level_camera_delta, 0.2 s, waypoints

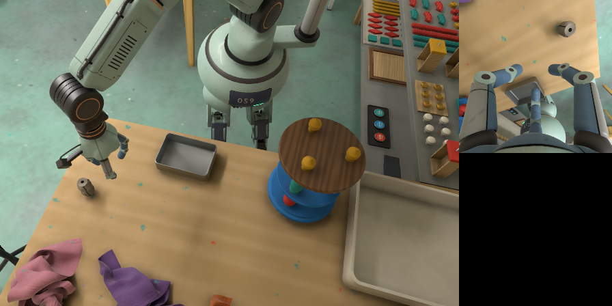R -257 765 428, 1 100 0, -34 0 94, 50, tips 0 -33 147, 28 17 147, -29 17 147. Base. Camera 962, 5 85 52, 100 -6 0

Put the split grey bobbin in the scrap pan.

R454527503500509501501t500500500i500500500m500500500 B500500500
